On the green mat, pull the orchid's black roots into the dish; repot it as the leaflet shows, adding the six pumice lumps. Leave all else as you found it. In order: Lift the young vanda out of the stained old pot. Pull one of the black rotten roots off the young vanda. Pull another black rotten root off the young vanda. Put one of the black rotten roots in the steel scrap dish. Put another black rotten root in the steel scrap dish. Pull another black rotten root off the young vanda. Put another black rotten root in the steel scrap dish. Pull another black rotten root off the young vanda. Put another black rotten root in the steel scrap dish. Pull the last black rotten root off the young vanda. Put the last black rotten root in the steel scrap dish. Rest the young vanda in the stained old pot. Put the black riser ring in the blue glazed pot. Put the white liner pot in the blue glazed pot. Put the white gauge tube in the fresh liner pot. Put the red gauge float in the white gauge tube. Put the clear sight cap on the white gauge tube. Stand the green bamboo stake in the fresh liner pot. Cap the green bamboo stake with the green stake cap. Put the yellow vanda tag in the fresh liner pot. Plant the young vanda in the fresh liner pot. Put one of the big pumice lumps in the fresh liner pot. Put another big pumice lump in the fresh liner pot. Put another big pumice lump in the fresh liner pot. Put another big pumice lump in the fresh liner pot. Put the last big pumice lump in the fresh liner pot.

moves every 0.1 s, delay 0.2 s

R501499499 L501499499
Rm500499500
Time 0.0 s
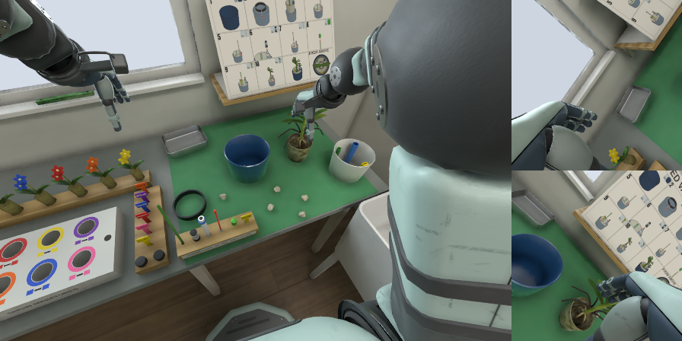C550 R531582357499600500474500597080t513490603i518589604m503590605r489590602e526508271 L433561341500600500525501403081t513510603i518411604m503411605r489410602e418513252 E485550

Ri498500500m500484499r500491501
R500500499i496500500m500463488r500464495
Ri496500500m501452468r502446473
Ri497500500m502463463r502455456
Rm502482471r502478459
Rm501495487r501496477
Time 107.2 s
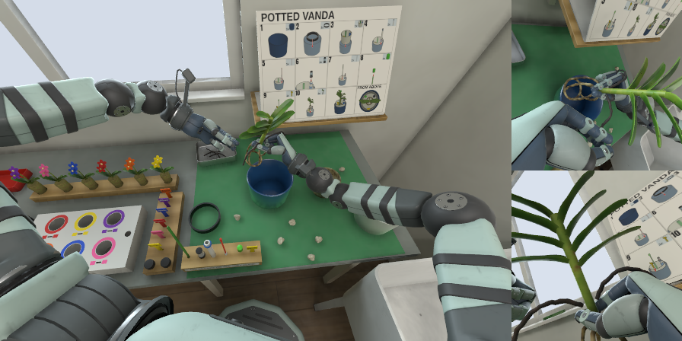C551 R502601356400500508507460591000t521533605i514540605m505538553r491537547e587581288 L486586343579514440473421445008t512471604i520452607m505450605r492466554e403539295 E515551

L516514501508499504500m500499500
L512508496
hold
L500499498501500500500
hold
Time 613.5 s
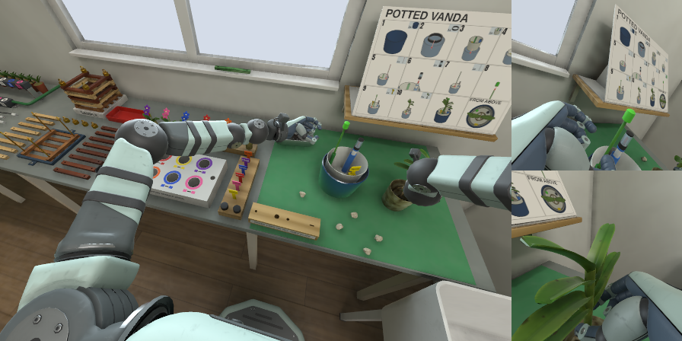C551 R623625342511571570599501484012t513522604i513556605m505537562r492534556e597540272 L551605371591525466465500406021t514484590i514438592m505463563r492466556e446569323 E515551

Rt500504500i500495500
Rt500504500i500495500
Ri501495500
Rt500504500i501495500
Rt500501499i500498499
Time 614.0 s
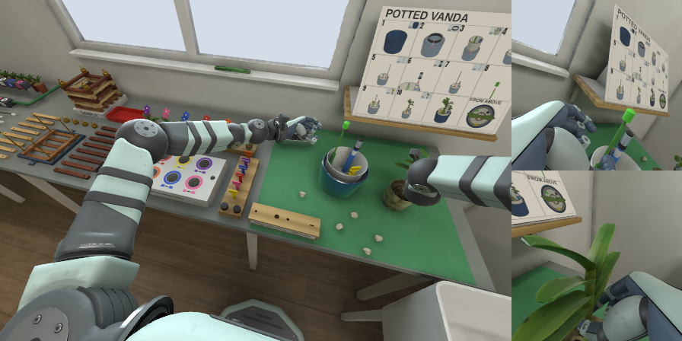C551 R623625342511571570599501484002t513528604i513549606m505536562r492534556e597540272 L551605371591525466465500406021t514484590i514438592m505463563r492466556e446569323 E515551

Rt501506498i501494497m500500499r500500498
Rt501508497i501492496m500500497
R499491499r500500497
R499478499i501493498m500500497
R499467498t501506498i501495498m500500497r500500498
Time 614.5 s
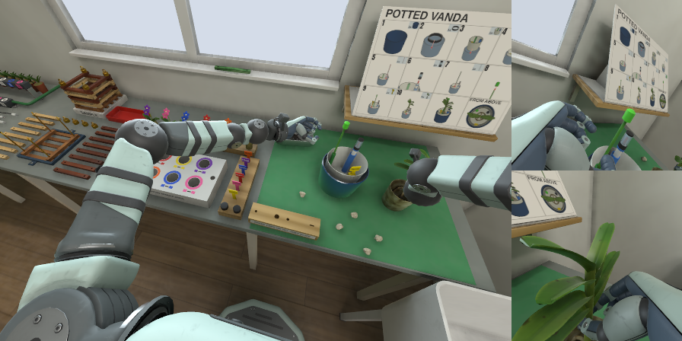C551 R623625342511571569599501484001t513529604i514547605m505537561r492534554e597539271 L551605371591525466465500406021t514484590i514438592m505463563r492466556e446569323 E515551

R499463497t500503499i500497499r500500498
R499464498t500504499i500496499m500500497r500500498
R499467499500501499500t501505499i501495499r500500498
R499476499t501506498i501494498m500500498r500501498
R499488499t501507498i501493498m500500498
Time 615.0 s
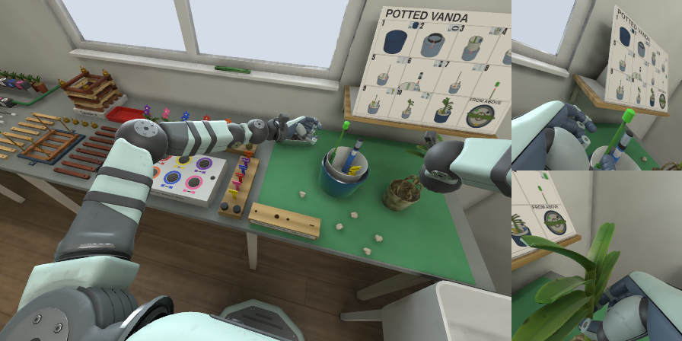C551 R623608342511571570599500484001t513529604i513548605m505537557r492534551e596529264 L551605371591525466465500406021t514484590i514438592m505463563r492466556e446569323 E515551

Rt501508498r500501498
Rm500501498
Ri501493497r500501498
hold
hold
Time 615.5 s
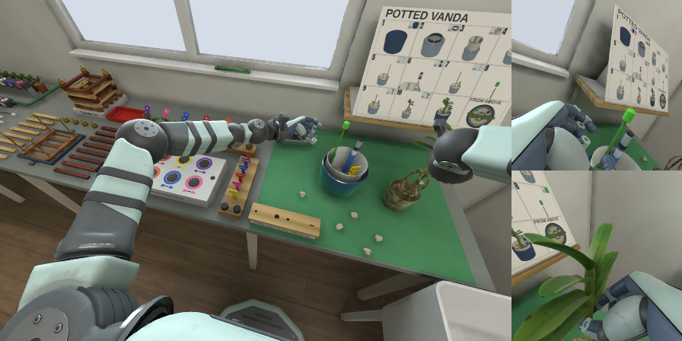C551 R623603342512571569599500484001t513529604i513548605m505537554r492535548e595528262 L551605371591525466465500406021t514484590i514438592m505463563r492466556e446569323 E515551

R498499499
hold
hold
R499499498
hold
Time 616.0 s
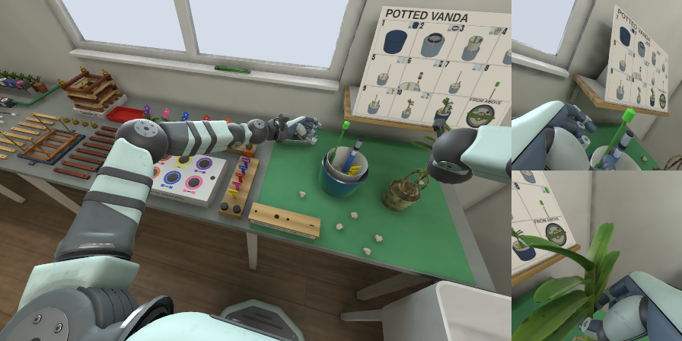C551 R623603342512571569599500484001t513529604i513548605m505538554r492536547e595528263 L551605371591525466465500406021t514484590i514438592m505463563r492466556e446569323 E515551

R498497499 L497498499
R490488502501498500500 L484495502
R480479506501497500500 L471492506
R469474510500496500500e486491503 L465491507
R460473514500495500500 L468492506
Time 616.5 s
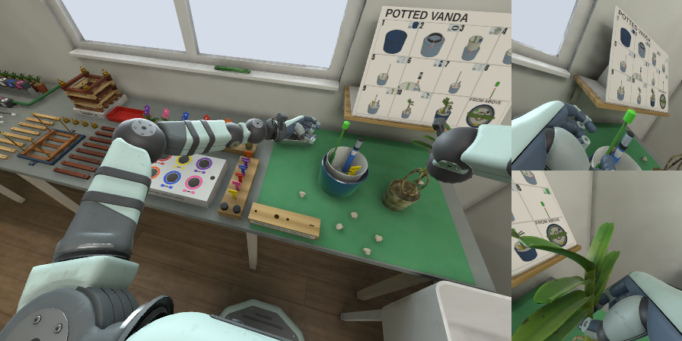C551 R620600342510570570599500485001t513529604i513548605m505538554r492536547e593525262 L546604372591526466465500406021t514484590i514438592m505463563r492466556e440567322 E515551

R458474516500495500500 L481495503
R458475517500495500500
R459475517500494500500
R459475516501494500500 L501499499
R459474515501494500500
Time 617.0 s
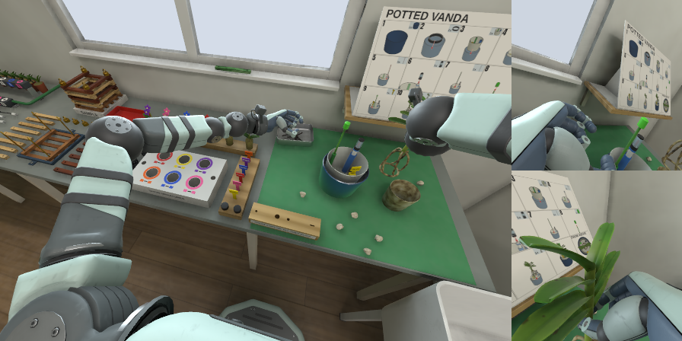C551 R599586351504571571600500495001t513529604i513548605m505538554r492536547e581519265 L537602374591525466465500406021t514484590i514438592m505463563r492466556e436566321 E515551

R460475515500495500500
R467486512500496500500
R477498508501497501500
R489502504
R498501500500499500500
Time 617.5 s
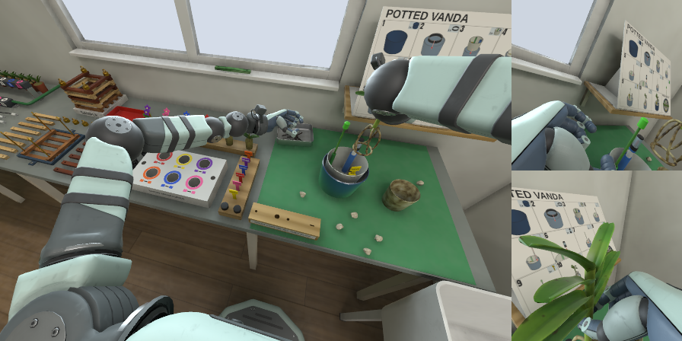C551 R578576360497570571600500504001t513529604i513548605m505538554r492536547e570517268 L537601374591525466465500406021t514484590i514438592m505463563r492466556e436566321 E515551

Rt501505499i501495499
Rt501503499i500497499m500499501r500500501
Rm500499502r500499502
R501499499m500499503r500499503
R502504501500501500500
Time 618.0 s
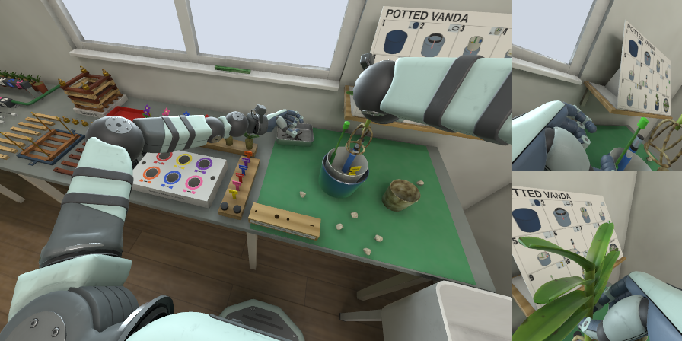C551 R576577361496570571600500506001t513529604i513548605m505537554r492536548e569517268 L537602374590525466465500406021t514484590i514438592m505463563r492466556e436566321 E515551

R503514503500503500500
R503522505500503499500
R502527504
R501530502500501500500
R501531500
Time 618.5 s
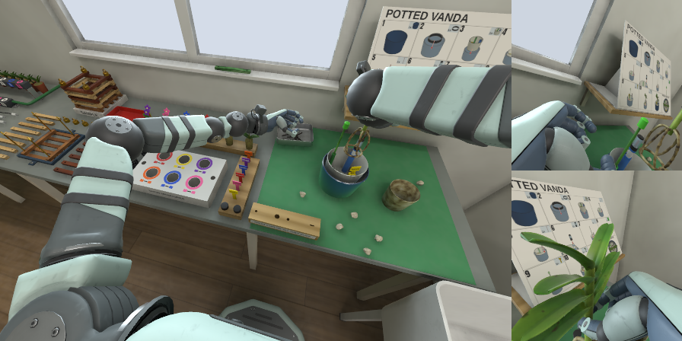C551 R577584363499570571600500502001t513529604i513548605m505537557r492535550e568522273 L537602374591525466465500406021t514484590i514438592m505463563r492466556e436566321 E515551

R501531499
R501532498
R500532499
R500532499
R500530499
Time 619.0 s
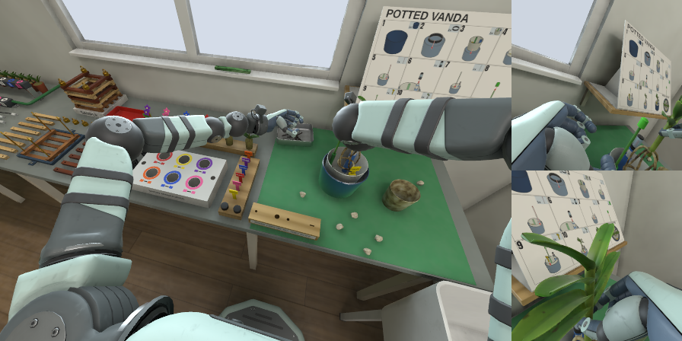C551 R578602363499570571600500501001t513529604i513548605m505537557r492535550e567530281 L537602374591525466465500406021t514484590i514438592m505463563r492466556e436566321 E515551

R501527499
R501522499
R501516499
R501509499
hold
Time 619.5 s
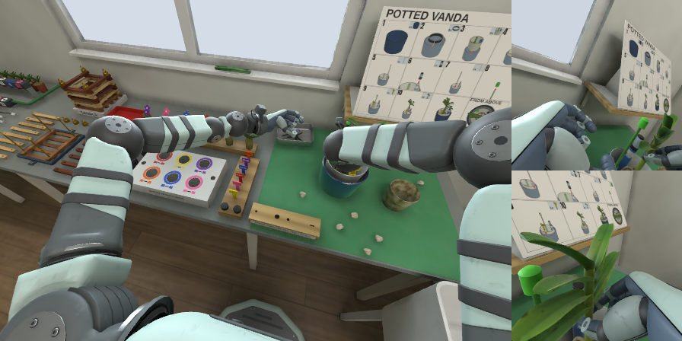C551 R578617363499570571600500501001t513529604i513548605m505537557r492535550e567538286 L537602374591525466465500406021t514484590i514438592m505463563r492466556e436566321 E515551

hold
hold
hold
hold
R501499499
